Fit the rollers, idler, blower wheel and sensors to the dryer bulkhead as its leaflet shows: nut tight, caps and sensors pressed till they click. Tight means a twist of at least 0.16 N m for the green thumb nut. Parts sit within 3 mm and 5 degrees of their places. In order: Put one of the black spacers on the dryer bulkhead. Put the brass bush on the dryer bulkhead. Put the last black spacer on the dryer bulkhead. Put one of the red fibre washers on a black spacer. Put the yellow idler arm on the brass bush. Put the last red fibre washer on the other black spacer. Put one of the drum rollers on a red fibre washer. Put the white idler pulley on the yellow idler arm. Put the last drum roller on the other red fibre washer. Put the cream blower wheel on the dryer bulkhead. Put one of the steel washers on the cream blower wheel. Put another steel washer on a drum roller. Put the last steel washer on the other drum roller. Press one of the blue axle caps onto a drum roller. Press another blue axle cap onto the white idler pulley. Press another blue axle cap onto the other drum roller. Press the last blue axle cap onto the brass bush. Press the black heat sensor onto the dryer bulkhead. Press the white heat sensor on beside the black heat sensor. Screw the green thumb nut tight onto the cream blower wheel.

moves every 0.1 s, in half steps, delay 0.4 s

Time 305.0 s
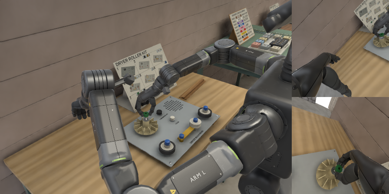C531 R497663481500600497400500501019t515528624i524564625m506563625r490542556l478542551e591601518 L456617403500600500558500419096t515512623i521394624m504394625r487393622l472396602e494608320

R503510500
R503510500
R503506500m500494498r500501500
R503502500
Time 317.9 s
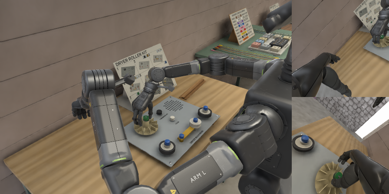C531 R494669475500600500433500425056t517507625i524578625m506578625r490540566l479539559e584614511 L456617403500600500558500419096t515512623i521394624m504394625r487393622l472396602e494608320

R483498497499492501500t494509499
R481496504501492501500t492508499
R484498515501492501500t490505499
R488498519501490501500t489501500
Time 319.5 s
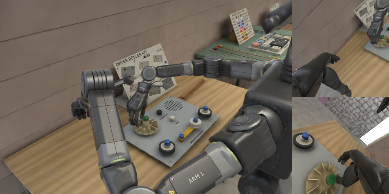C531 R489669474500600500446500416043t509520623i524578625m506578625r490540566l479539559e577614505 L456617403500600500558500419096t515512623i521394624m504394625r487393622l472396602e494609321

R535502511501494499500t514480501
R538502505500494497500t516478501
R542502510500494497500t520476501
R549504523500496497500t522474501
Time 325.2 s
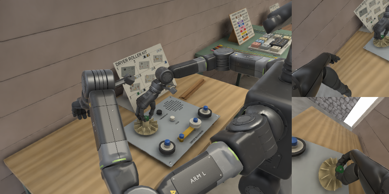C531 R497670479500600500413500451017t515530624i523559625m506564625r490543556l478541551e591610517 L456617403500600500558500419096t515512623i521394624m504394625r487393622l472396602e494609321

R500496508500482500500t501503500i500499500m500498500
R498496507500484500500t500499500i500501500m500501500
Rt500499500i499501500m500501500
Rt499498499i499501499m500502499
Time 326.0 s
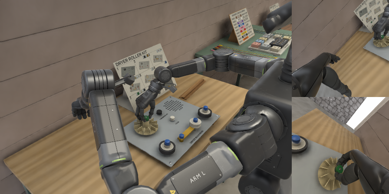C531 R497669480500600500417500444021t516527624i524562625m506566626r490543556l478541551e590612517 L456617403500600500558500419096t515512623i521394624m504394625r487393622l472396602e494609321

Ri500505500r500499506l501499505
Ri500499500r500500504
Rr500501503l500500503
Rt500500501r500500502
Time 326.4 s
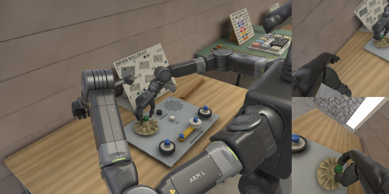C531 R497669481500600500417500444037t515521624i524573625m506573625r490541559l478540553e590611517 L456617403500600500558500419096t515512623i521394624m504394625r487393622l472396602e494609321

Rr500500502l500500502
hold
Rr500500501l501500501
hold
hold
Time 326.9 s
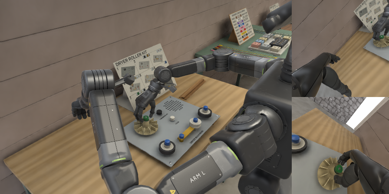C531 R497669480500600500417500444040t515519624i524574625m506575625r490541564l478539558e590611517 L456617403500600500558500419096t515512623i521394624m504394625r487393622l472396602e494609321

R508484500t500496500i500504500m500503500
R514470498t500493500i500508500m500507500
R530450494
R547438489i500504500
R567428486
R577428482
R583428480500500500500
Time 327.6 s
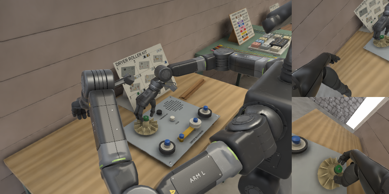C531 R498667480500600500417500444046t515516625i524578625m506578625r490541566l479539559e591610517 L456617403500600500558500419096t515512623i521394624m504394625r487393622l472396602e494609321

R581432481
R573440484e552464520
R561452486e539466512
R547466489e531478509
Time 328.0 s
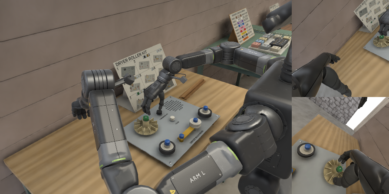C531 R508655478499600500417499444054t514513625i524582625m506582625r490541566l479539559e600603523 L456617403500600500558500419096t515512623i521394624m504394625r487393622l472396602e494609321

R531476492e518484505
R519488496e507498502
Re504498502
hold
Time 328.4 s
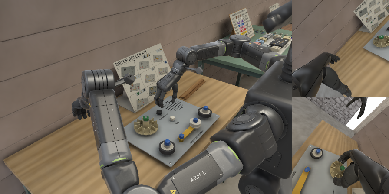C531 R522643474499600500417499444054t514512625i524582625m506582625r490541566l479539559e610597527 L456617403500600500558500419096t515512623i521394624m504394625r487393622l472396602e494608320

hold
hold
hold
hold
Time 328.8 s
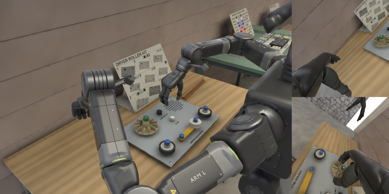C531 R526640473499600500417500444054t514512625i524582625m506582625r490541566l479539559e613595528 L456617403500600500558500419096t515512623i521394624m504394625r487393622l472396602e494609321

hold
hold
hold
hold
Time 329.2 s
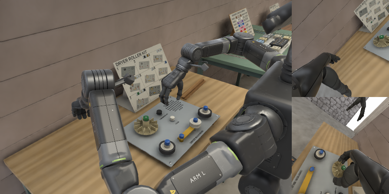C531 R526640473500600500417500444054t514512625i524582625m506582625r490541566l479539559e613595528 L456617403500600500558500419096t515512623i521394624m504394625r487393622l472396602e494609321

hold
hold
hold
hold
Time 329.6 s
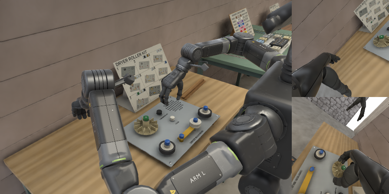C531 R526640473500600500417500444054t514512625i524582625m506582625r490541566l479539559e613595528 L456617403500600500558500419096t515512623i521394624m504394625r487393622l472396602e494609321

done
